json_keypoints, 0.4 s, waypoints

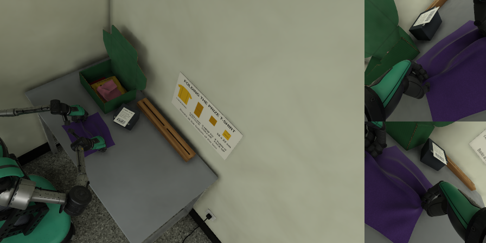R 495 -97 16, 1 0 -100, 100 8 1, 0, tips 16 46 122, 21 57 125, 5 55 124, -12 52 122, -28 53 109. L 511 109 13, 2 1 -100, -99 13 -2, 12, tips 16 -39 120, 21 -63 123, 4 -68 124, -12 -67 122, -28 -69 109. Base. Camera 131 -797 1534, 48 30 -82, 74 -65 19
{"right": {"points": [493.7, -97.3, 136.0, 485.0, -97.8, 15.9, 504.9, -96.2, 16.1], "thumb": [15.5, 45.8, 121.6], "index": [20.6, 57.4, 125.5], "middle": [4.6, 55.1, 123.8], "ring": [-12.3, 51.6, 121.8], "little": [-27.8, 53.2, 109.3]}, "left": {"points": [509.0, 107.5, 133.3, 495.6, 111.2, 13.0, 527.2, 106.9, 13.6], "thumb": [16.2, -38.7, 120.5], "index": [21.0, -63.4, 123.5], "middle": [4.0, -67.9, 123.8], "ring": [-12.2, -67.1, 121.8], "little": [-27.6, -69.2, 109.0]}, "base": [0.0, 0.0, 0.000]}

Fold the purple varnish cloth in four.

{"right": {"points": [493.9, -97.3, 135.6, 485.0, -97.8, 15.5, 505.3, -96.2, 15.7], "thumb": [19.0, 69.1, 109.3], "index": [19.7, 39.1, 117.4], "middle": [4.9, 48.7, 120.7], "ring": [-12.3, 51.5, 121.8], "little": [-27.7, 53.6, 109.3]}, "left": {"points": [509.1, 107.5, 130.4, 495.8, 111.2, 10.2, 526.6, 107.0, 10.7], "thumb": [15.7, -36.1, 122.1], "index": [21.3, -62.5, 123.9], "middle": [3.9, -64.8, 124.3], "ring": [-12.2, -61.9, 121.8], "little": [-27.6, -64.0, 109.0]}}
